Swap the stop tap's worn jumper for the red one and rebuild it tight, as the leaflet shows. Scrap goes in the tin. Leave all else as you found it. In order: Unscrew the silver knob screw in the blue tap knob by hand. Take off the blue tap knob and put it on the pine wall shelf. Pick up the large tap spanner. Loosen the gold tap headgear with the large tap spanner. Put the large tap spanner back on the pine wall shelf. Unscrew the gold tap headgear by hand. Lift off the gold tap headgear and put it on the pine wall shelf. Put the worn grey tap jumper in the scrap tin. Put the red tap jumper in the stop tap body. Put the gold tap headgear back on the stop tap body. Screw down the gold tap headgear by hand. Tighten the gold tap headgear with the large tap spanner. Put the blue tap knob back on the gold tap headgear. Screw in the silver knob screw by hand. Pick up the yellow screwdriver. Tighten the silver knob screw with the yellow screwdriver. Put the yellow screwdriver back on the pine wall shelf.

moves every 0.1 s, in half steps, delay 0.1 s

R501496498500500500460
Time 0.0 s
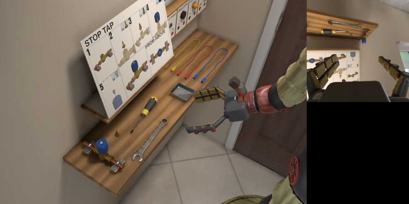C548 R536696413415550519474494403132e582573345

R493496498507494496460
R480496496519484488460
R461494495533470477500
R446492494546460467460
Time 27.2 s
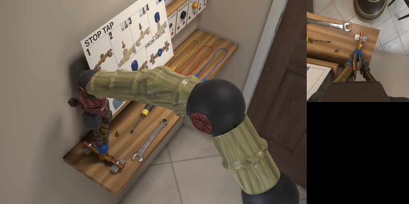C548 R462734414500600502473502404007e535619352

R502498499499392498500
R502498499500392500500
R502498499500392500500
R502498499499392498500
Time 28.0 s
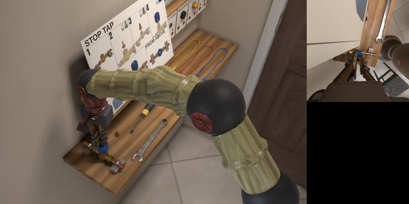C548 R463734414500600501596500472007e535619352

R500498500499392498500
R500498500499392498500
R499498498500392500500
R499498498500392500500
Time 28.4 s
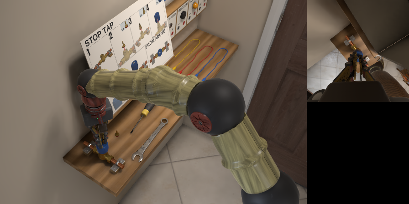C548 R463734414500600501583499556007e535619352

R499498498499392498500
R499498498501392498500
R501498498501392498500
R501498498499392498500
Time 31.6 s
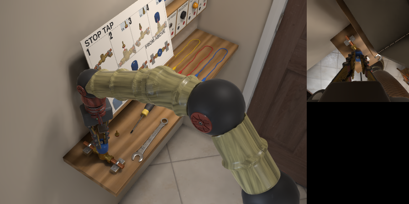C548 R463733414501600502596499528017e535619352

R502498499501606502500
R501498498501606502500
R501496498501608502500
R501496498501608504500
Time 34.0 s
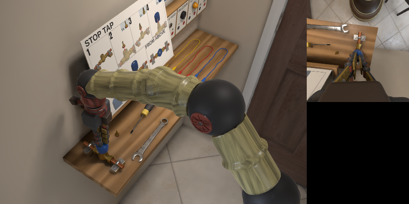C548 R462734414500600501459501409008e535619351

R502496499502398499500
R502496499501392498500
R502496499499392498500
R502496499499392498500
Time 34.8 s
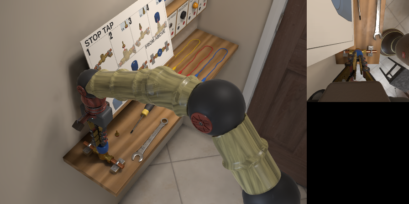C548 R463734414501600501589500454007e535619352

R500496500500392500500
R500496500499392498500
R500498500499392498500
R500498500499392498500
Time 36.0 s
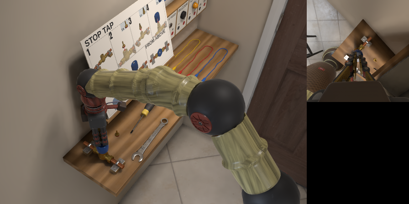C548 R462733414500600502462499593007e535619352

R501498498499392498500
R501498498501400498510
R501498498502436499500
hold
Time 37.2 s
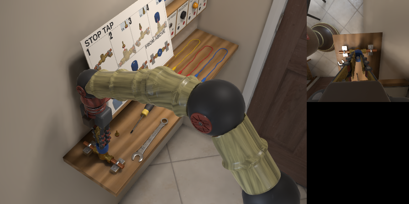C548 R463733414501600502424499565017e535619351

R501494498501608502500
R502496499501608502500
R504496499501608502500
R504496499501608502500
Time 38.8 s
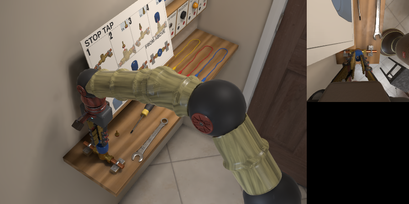C548 R463733414500600501571501430017e535619351

R502498499501608502500
R501498498501608502500
R501496498501608502500
R501496498501606502500
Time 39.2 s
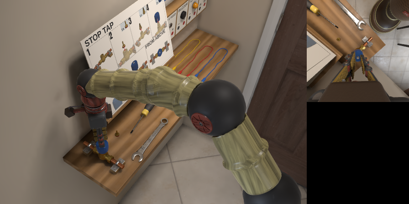C548 R463733414500600502511501401017e535619351

R500498500501600502500
R502498499501564502500
R502498499500526500500
hold
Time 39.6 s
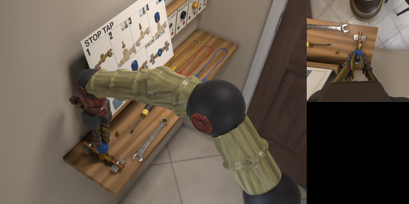C548 R463733414500600502455501411017e535619351

R501496498500500500491
hold
hold
hold
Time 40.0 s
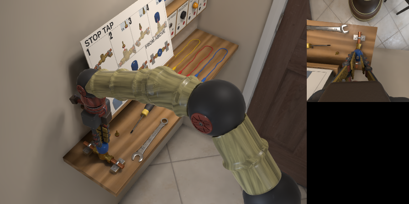C548 R463733414500600501454501411016e535619351

hold
hold
R502498499500492500500
R502498499500456500500
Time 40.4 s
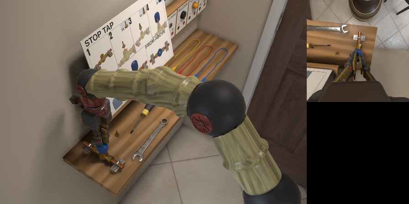C548 R462733414500600501456501410008e535619351

R502498499500418500500
R502498499500396500500
R502498499501392498500
R502498499501392498500
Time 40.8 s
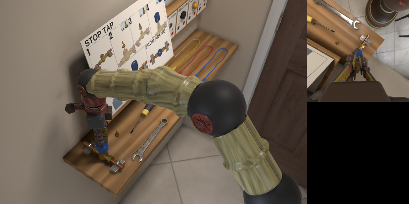C548 R463733414500600502522501402008e536619351

R502498499499392498500
R502498501499392498500
R502498499499392498500
R502498499499392498500
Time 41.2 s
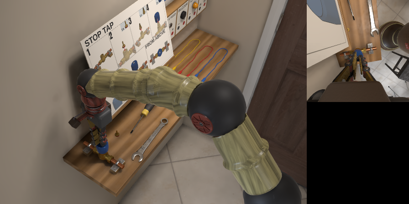C548 R463733414501600502584500446008e535619351

R500498500499392498500
R500498500500392500500
R500498500500392500500
R500498500499394498500
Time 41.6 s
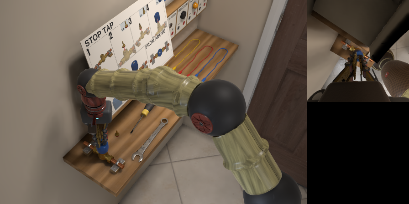C548 R463733414500600501598500520008e535619352

R500498500499392498500
R500498500499392498500
R500498500500392500500
R502498499502392499500
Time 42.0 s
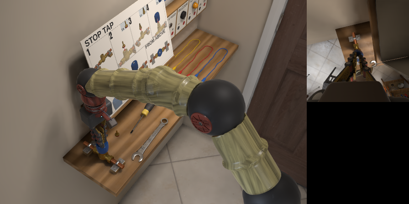C548 R463733414501600501563499577008e535619352

R501498498502392499500
R501498498499392498500
R502498499499392498500
R502498499499392498500
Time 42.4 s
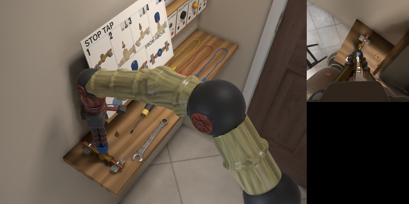C548 R463733414500600501481499598008e535619352

R501498498501392498500
R501498498499394498500
R501498498499400498509
R502500499500436500500
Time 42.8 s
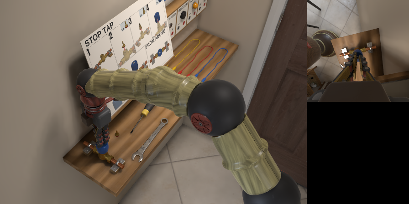C548 R462733414501600501419500558008e535619352

R502500499500474500500
hold
hold
hold
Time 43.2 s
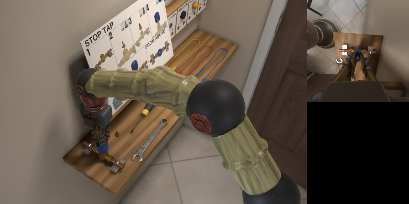C548 R462733414500600501412500548016e535619352

hold
hold
R504496499502544501500
R504496499502588501500
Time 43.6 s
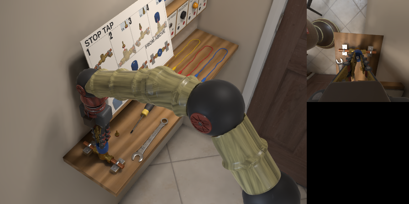C548 R462733414500600502414500550016e535619352

R504496499501608502500
R502496499501608502500
R502496499501608502500
R501496498501608502500
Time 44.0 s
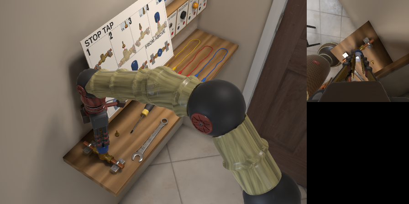C548 R463733414501600502472498596017e535619351

R501496498501608502500
R502496499501608502500
R502496499501608502500
R502498499501608502500
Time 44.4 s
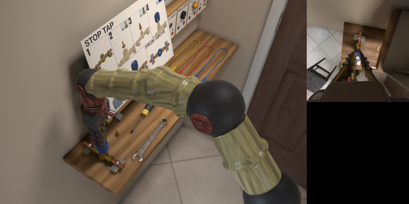C548 R463733414501600502548498588017e535619351

R501498498501606502500
R503496497501606502500
R503496497501608504500
R501496498501608504500
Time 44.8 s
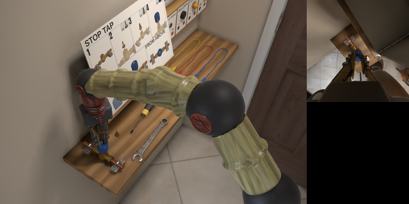C548 R463733414501600502596498529017e535619351

R501496498501608502500
R502496499499608502500
R502498499501608502500
R502498499501608502500
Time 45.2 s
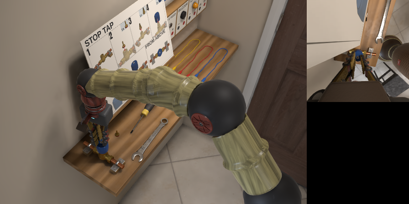C548 R463733414500600501588500453017e536619351

R501496498501608502500
R501496498501608502500
R501496498501608502500
R499498498501606502500
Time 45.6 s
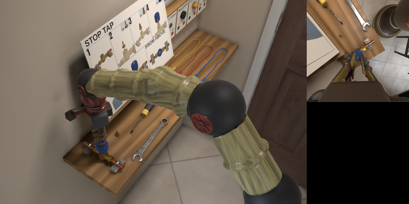C548 R463733414500600501530501405017e536619351

R500498500501606502500
R502498499501600502491
R502498499501566502500
hold
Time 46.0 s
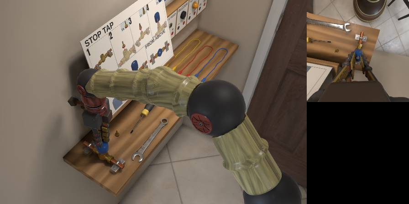C548 R463733414500600501459501409017e535619351

R501496498
hold
hold
R502496499500494500500
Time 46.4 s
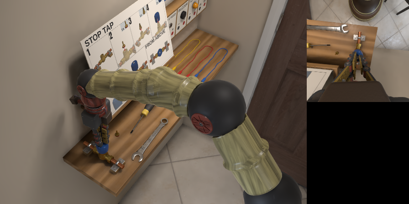C548 R462733414500600501455501411008e536619351

R502496499500458500500
R502496499500418500500
R502496499499396498500
R502496499501392498500
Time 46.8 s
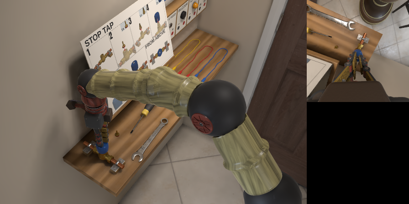C548 R463733414500600501492501400008e536619351

R502496499501392498500
R502496499500392500500
R502496499499392498500
R502496499499392498500
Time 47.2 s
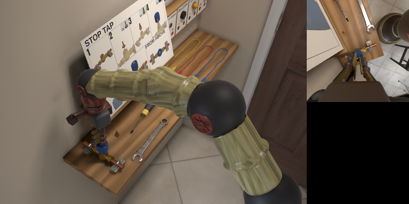C548 R463733414500600501572501430008e536619351

R502496499499392498500
R502496499499392498500
R502496499499392498500
R502496499499392498500
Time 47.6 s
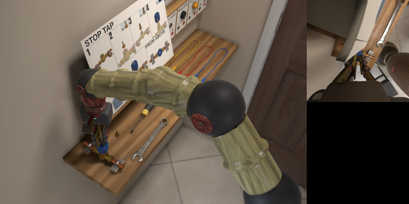C548 R463733414501600501600499501008e535619351

R502496499500392500500
R502496499500392500500
R502496499499392498500
R502496499501392498500
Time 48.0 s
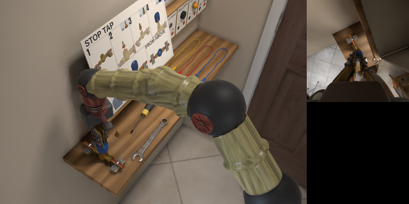C548 R463733414500600501570499571008e535619351

R502496499501392498500
R502496499499392498500
R501496498499392498500
R501496498499394498500
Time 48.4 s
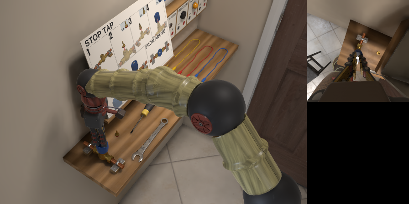C548 R463733414500600502500498600008e535619351

R501496498501392498500
R501496498501392498500
R501496498499392498500
R502498499499400498509
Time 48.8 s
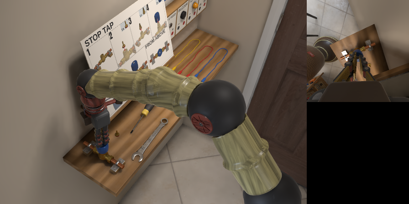C548 R462733414500600502437498578008e536619351

R502498499499436498500
R502498499500474500500
hold
hold
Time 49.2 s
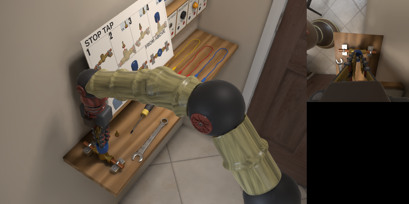C548 R462733414500600502412499548015e535619351

hold
R501496498
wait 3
R502496499500544500500
R502496499501588502500
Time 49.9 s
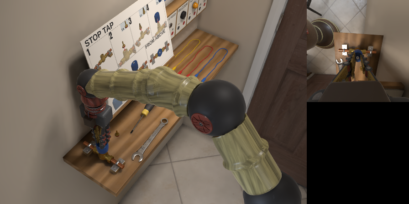C548 R462733414500600502414499551017e535619351

R502496499501606502500
R504496499501606502500
R504496499501608502500
R504496499501608502500
